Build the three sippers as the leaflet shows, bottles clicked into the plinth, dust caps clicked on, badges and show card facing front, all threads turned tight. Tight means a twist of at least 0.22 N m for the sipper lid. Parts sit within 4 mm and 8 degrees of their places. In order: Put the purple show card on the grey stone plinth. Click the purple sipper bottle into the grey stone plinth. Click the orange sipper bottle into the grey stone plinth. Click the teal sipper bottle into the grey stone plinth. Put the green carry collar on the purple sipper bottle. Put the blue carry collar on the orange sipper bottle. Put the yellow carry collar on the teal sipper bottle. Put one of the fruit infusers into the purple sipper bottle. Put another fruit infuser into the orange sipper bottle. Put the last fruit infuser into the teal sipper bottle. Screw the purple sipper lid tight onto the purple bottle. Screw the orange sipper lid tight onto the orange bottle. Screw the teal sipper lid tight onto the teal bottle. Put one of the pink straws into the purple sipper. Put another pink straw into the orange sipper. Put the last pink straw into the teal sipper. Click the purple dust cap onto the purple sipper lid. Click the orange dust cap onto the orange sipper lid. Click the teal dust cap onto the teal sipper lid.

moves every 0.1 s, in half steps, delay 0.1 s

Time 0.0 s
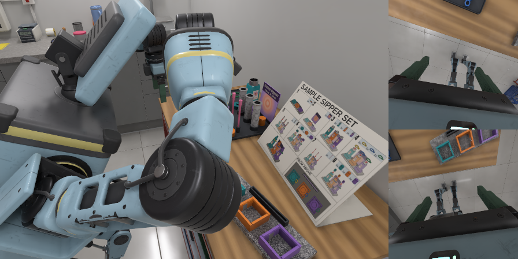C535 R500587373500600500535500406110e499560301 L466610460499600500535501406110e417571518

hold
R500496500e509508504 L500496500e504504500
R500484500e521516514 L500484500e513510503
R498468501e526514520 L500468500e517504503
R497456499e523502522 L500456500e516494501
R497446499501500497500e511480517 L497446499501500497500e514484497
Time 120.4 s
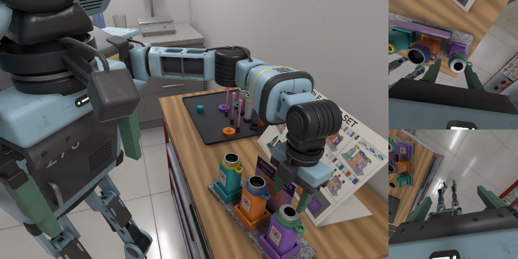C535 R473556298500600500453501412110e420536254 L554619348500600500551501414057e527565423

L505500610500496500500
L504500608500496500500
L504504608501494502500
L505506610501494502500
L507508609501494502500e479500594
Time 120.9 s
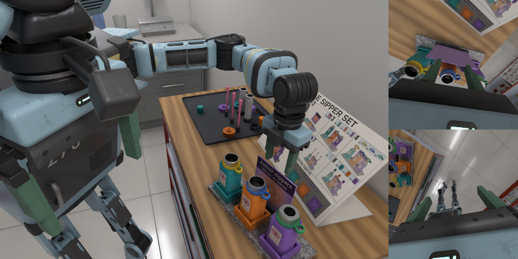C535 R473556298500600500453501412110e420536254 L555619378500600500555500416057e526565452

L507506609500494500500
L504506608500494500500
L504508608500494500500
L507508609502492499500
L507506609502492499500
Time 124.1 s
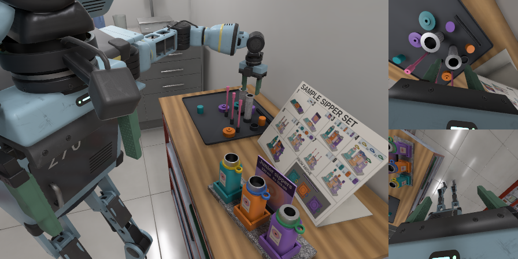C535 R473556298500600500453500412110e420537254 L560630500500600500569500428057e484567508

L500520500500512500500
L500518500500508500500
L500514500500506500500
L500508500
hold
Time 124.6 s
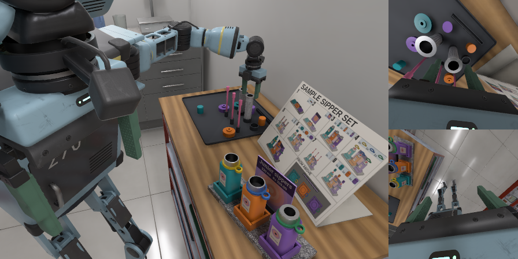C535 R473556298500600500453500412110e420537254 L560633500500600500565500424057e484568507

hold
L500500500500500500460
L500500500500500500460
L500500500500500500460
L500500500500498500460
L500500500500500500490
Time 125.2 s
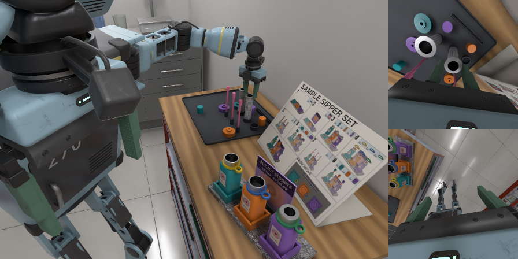C535 R473556298500600500453500412110e420537254 L560633500500600500565500424042e484568507

L500500500500500500490
L500500500500500500490
hold
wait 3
L500488500
L500476500
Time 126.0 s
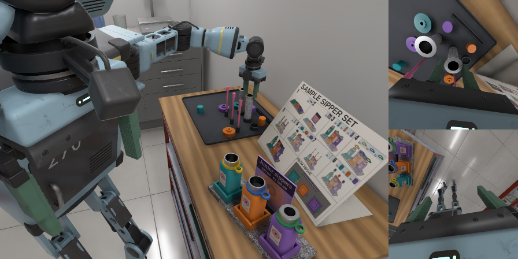C535 R473556298500600500453500412110e420537254 L560632500500600500565500424042e484568507

L500466500
L502462495
L504454478
L508450458
L509454430500502500500
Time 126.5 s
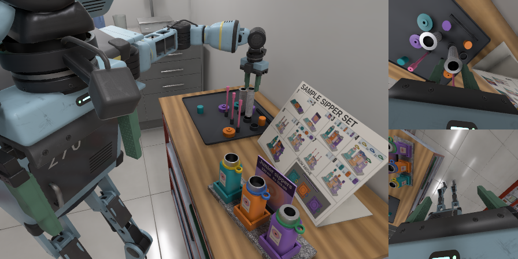C535 R473556298500600500453500412110e420537254 L561621495500600500565500424042e485567507

L507460409500504500500
L502466398
L496468396498504501500
L489470395498504501500
L483470396500504500500
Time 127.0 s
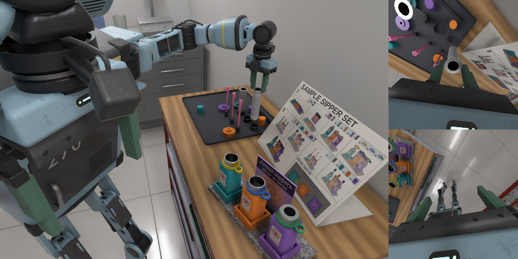C535 R473556298500600500453500412110e420537254 L561612469500600500563500422042e492567503

L477470399500504500500
L473470399498504501500
L469470399498504501500
L465470401498506501500e535492471
L461468403495506498500e529488474
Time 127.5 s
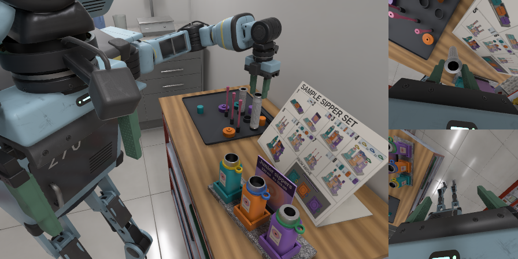C535 R473556298500600500453500412110e420537254 L553604442500600500560499420042e501566496

L460468404494506496500
L457470403492506497500
L459468402490506498500
L465468401493504499500
L469468399496504500500
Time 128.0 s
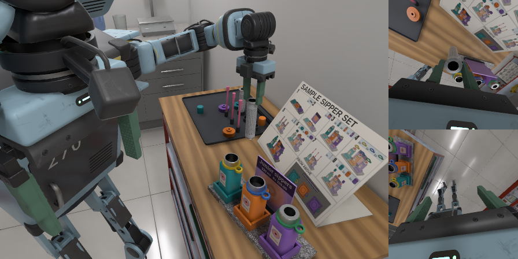C535 R473556298500600500453500412110e421537254 L542595413503600493555492417042e510564486

L475470398499506503500
L479472398e549478416
L486476397504504503500e546474406
L491478395505504502500e542472398
L495488395508504503500e534466395
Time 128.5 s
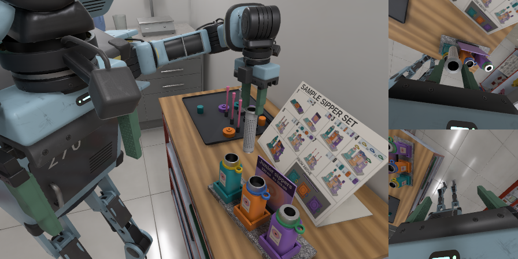C535 R473556298500600500453500412110e420537254 L538588385500600496552496415042e523559462

L502494398507502501500e524466398
L505500410504502500500e515478411
L508504424
L508506446
L507506465
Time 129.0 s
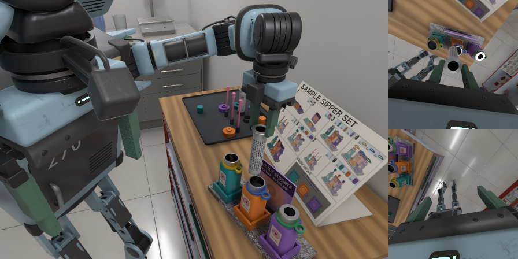C535 R473556298500600500453500412110e420537254 L539588366500600499551499414042e527553440

L505504479
L503502489500502500500
L500502496
hold
hold
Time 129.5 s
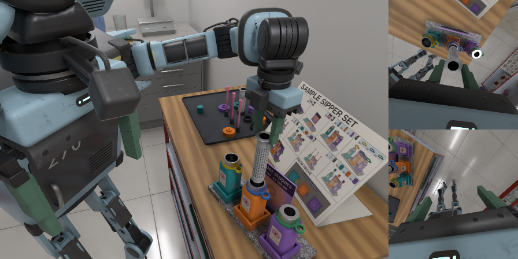C535 R473556298500600500453500412110e420537254 L540589363500600499550499414042e527554437

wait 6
L501508502
L502518504
L502528504
L500536500
L499556498
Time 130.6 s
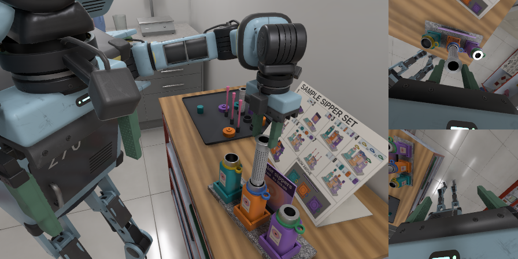C535 R473556298500600500453500412110e420537254 L540593364500600499550499414042e528557438

L499576498
L502588499
L502590499e502536508
L500582500
L499568498
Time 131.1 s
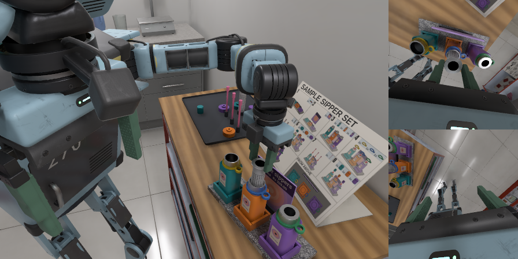C535 R473556298500600500453500412110e420537254 L540615363500600499550499413042e528567440

L499550498
L500534500
L500518500
L500510500
hold
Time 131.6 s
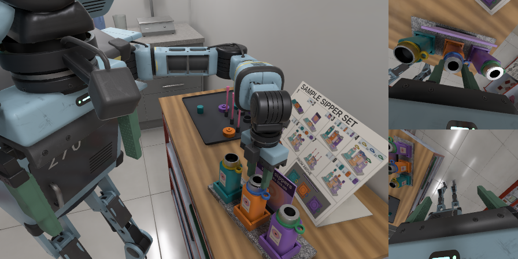C535 R473556298500600500453500412110e420537254 L540625363500600499550499413042e528571440

hold
L500504500500500500512
hold
hold
hold
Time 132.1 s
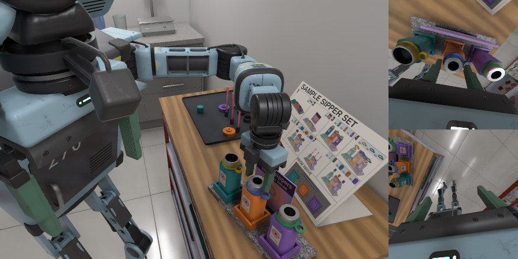C535 R473556298500600500453500412110e421537254 L540625363500600499550499413054e528571440

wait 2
L501488502
L501476511500500500503
L504468538
L506468569
L509480592e484486587
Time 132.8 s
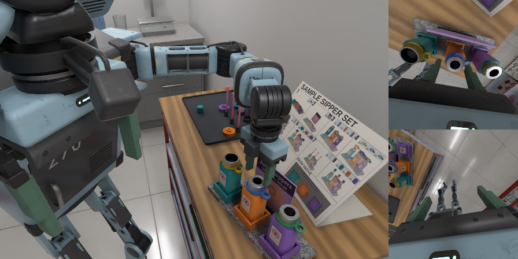C535 R473556298500600501453501412110e420537254 L541620371500600499550499413057e527569447

L510494607e476492598
L510502612e468498600
L512502611
L512502611
L511506613
